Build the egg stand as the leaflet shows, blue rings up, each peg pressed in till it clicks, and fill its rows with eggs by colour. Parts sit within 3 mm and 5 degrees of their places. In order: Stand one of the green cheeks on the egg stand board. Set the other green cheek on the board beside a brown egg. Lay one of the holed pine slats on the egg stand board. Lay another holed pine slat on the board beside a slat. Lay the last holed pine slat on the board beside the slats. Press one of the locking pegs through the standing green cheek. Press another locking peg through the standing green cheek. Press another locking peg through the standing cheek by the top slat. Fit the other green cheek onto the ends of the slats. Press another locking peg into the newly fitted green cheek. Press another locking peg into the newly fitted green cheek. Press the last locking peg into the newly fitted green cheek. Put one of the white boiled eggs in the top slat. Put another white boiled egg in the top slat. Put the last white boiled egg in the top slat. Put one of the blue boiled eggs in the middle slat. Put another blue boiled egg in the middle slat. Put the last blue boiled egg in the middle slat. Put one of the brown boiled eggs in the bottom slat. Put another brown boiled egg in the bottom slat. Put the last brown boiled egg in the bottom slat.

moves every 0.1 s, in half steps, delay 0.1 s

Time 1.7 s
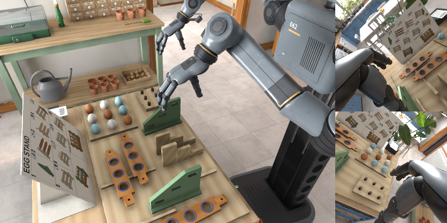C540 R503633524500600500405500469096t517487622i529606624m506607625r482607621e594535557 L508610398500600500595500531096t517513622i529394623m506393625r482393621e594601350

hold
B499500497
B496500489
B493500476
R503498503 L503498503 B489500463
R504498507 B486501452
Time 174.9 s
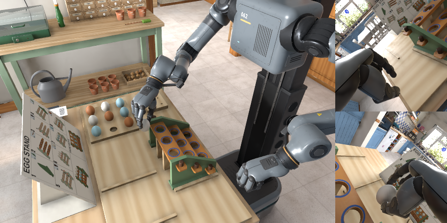C540 R478657422485597480442475422023t517519623i526572625m506545563r487542557e522643533 L559666360488599498598512515010t517473623i525436625m506456575r487460566e672600389

R585492432e516504442
R583486432e501490445
R570492439e480474454
R552506449e470466466
R528522465e470468480
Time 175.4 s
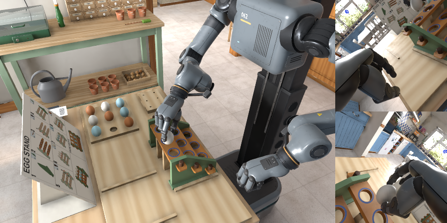C540 R498655405485597480442475422023t517519623i526572625m506545563r487542557e524642519 L560666360488599498598512515010t517473623i525436625m506456575r487460566e672600389

R508532480e481480494
R497528492e494494500
R497514499e499500503
hold
hold
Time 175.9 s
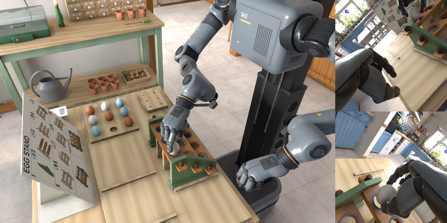C540 R503661398485597480442475422023t517519623i526572625m506545563r487542557e519637516 L559666360488599498598512515010t517473623i525436625m506456575r487460566e672600389

R501504502
R501508504
R501510504
R501508502
R501506502
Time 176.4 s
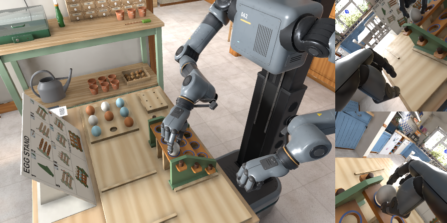C540 R503662398485597480442475422023t517519623i526572625m506545563r487542557e520638517 L559667360488599498598512515010t517473623i525436625m506456575r487460566e672600389

R500506500
hold
hold
hold
R500504500t501508499i499492498r500501500
Rt501503500i500497500
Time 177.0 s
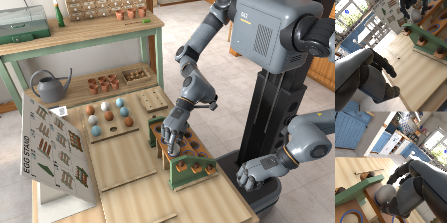C540 R504663398485597480443475422023t516519623i526573625m506545563r486542557e520638517 L560666361488599498598512515010t517473623i525436625m506456575r487460566e672600389

Rt500499500i500501500r500499500
Rt500499500i500501500r500499500
Rt500498500i500502500
Rt500497500i500502500
Ri500502500
Rm500500501r500500501
R500496500i500501500m500499505r500499505
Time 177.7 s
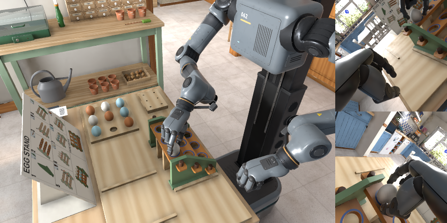C540 R504664398485597480442475422028t516516623i526576625m506545563r487542557e520638517 L560666360488599498598512515010t517473623i525436625m506456575r487460566e672600389

R500478500m500500506r500499505
R495460504m500500506r500499506
R470462516500502500500m500500506r500500505
R441476530m500499505r500500504
R417494541500504500500
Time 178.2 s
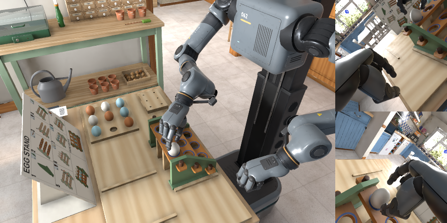C540 R501658400485597480442475422029t516515623i526577625m506544571r487540564e518637517 L560667360488599499598512515010t517473623i525436625m506456575r487460566e672600389

R406508546499504498500m500500502
R405516551499504498500e475488546
R406516553500504500500e477486546
R406514555501504502500e483486544
R410516558500504500500e485488543
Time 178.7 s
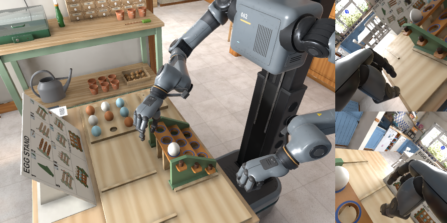C540 R477660412485597480439475424029t516515623i526577625m506544575r487541566e512634528 L559666361488599498598512515010t517473623i525436625m506456575r487460566e672601389

R413516561498506501500e487488544
R417518566
R420518569500504500500
R420520571500506500500
R420516571500506500500
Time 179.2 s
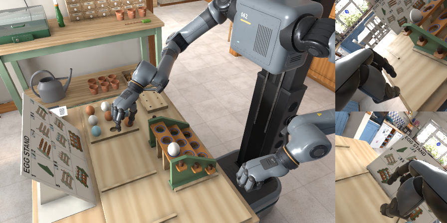C540 R454665429484597481437475427029t516515623i526577625m506544575r487541566e509630540 L559666361488599498598512515010t517473623i525436625m506456575r487460566e672600389

R421518573500504500500
R421518573500504500500
R423520572500506500500
R423518572500506500500
R423516572501506502500
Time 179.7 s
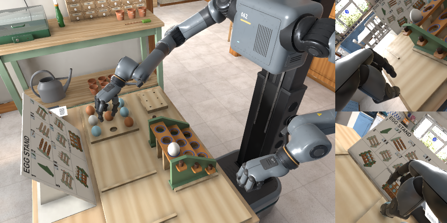C540 R433670448483597482433475430029t516515623i526577625m506544575r487541566e507626549 L559666361488599498598512515010t517473623i525436625m506456575r487460566e672600389

R422516570e485472511
R425516567500504500500e483470506
R436516561500506500500e488478502
R451518550
R471526533
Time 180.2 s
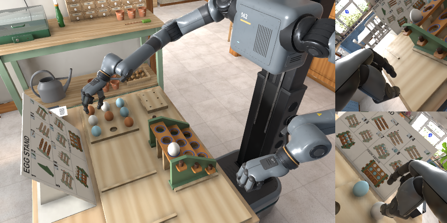C540 R413675466482597483430475433029t516515623i526577625m506544575r487541566e504620551 L559666361488599498598512515010t517473623i525436625m506456575r487460566e672601389

R488530515
R499522503
R500508500500502500500
hold
hold
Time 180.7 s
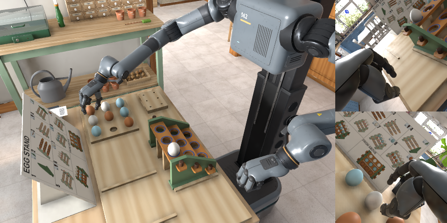C540 R410680471482597483430475433029t516515623i526577625m506544575r487541566e503620549 L559666360488599498598512515010t517473623i525436625m506456575r487460566e672601389

R503516495
R504534488
R504542488501500502500
R503538491
R503532495
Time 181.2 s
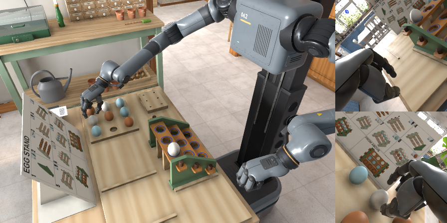C540 R410686469482597483430475433029t516515623i526577625m506544575r487541566e504622546 L560666360488599498598512515010t517473623i525436625m506456575r487460566e672601389

R501524497
hold
R500504500
hold
hold
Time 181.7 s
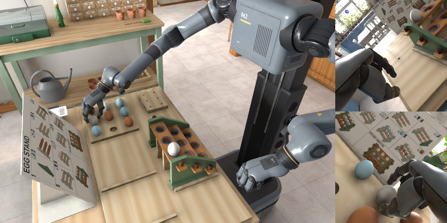C540 R410691468481597483430475433029t516515623i526577625m506544575r487541566e505624543 L560666361488599498598512515010t517473623i525436625m506456575r487460566e672601389

Rt501503500i500497500
Rt501505500i500495500
hold
Rt500499500i499495500
Rt500502500i500498500
Rt501506500i500495499m500500498r500500499
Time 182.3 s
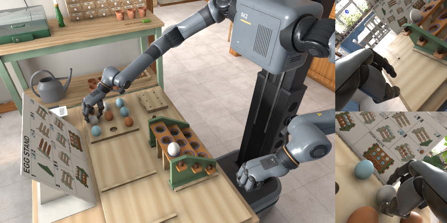C540 R410691468481597483430475433025t517517623i526573625m506544575r487541566e505624543 L560666361488599498598512515010t517473623i525436625m506456575r487460566e672601389

Rt501511499i499492498m500500497r500500497
Rt501511499i499491498m500500497
R500496500t501512498i499490498m500500497r500500497
R500472500m500500497r500500497
R503446497m500500497
R520432477500498500500i499489498m500500497r500500497
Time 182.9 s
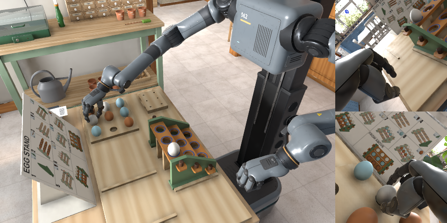C540 R410689468481597483430475433023t516519624i526572625m506544570r487541562e505623544 L559667360488599498598512515010t517473623i525436625m506456575r487460566e672601389

R538434456500496500500
R557446439500494500500m500500497r500501497
R571462430500494500500
R578470425499494498500m500500497r500501498e507512496
R576470426499494498500
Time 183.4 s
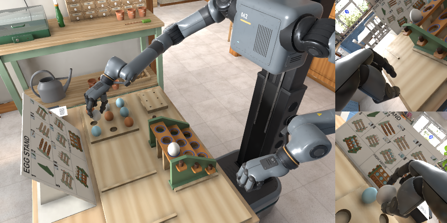C540 R420675458482597483432475431022t516519623i526572625m506544567r487541558e506624548 L560666361488599498598512515010t517473623i525436625m506456575r487460566e672601389

R577472428500492500500
R581474428500492500500
R581472428500494500500
R582472430500494500500
R586472435499494498500
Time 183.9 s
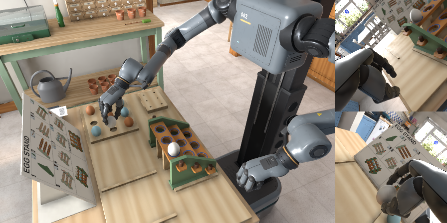C540 R441667439483597481436474428022t516519623i526572625m506544564r487542557e508628543 L559666361488599498598512515010t517473623i525436625m506456575r487460566e672600389

R589472445499494498500e505508477
R594474454500494500500
R600476460500494500500
R604478469
R606480475500496500500
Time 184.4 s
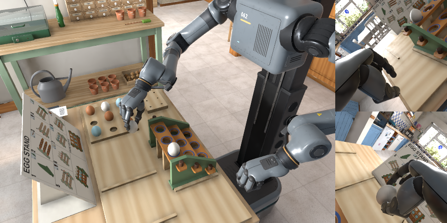C540 R467659422484597480440474424022t516519623i526572625m506544564r487542557e511632538 L559666361488599498598512515010t517473623i525436625m506456575r487460566e672600389

R604480478500496500500
R600484477502496499500e513514481
R582500479502496499500
R559518480
R528532484t503511498m500501499r500501499
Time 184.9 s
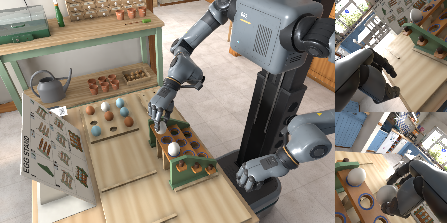C540 R494655416484597480442474422022t516519623i526572625m506544564r487542557e515637533 L560666361488599498598512515010t517473623i525436625m506456575r487460566e672600389

R505534490
R497524497
hold
hold
hold
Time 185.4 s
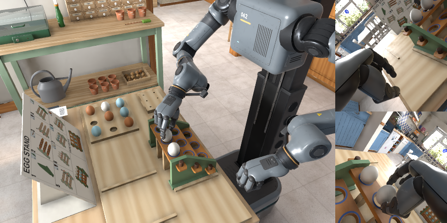C540 R497661414485597480443475422023t517519623i526572625m506545563r486543556e518639531 L559666360488599498598512515010t517473623i525436625m506456575r487460566e672600389

R500502500
R500508500
R500510500
R500508500
R500506500
R500506500
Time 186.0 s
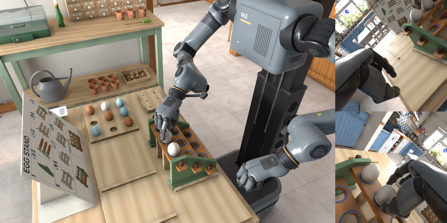C540 R497663414485597480443475422023t517519623i526572625m506545563r486543556e518640531 L559666360488599498598512515010t517473623i525436625m506456575r487460566e672600389

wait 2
Rt501508499i499492498
Rt501503500i500497500
Rt500499500i500501500
Rt500499500i500501500
Rt500498500i500501500
R500502500t500497500i500502500
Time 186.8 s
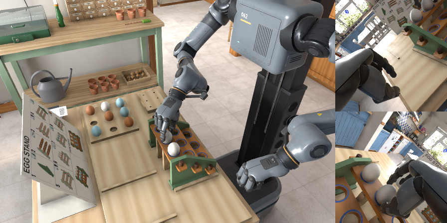C540 R497663414485597480443475422026t517517623i526574625m506545563r486543556e518640531 L560666361488599498598512515010t517473623i525436625m506456575r487460566e672600389

Rt500496500i500503500
Rt500498500
Ri500502500m500499503r500499503
Rt500501500m500500506r500499505
R500496500m500500506r500499505
R500478500m500500506r500499506
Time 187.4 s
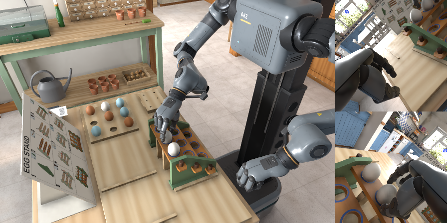C540 R497664414485597480443475422030t517514623i526578625m506544566r487542559e518640532 L560666361488599498598512515010t517473623i525436625m506456575r487460566e672600389

R497460503m500500505r500499505
R480460522m500499504r500499504
R460470543e478482541
R439488565m500500502r500500501e479480564
R428498575m500500501r500500501
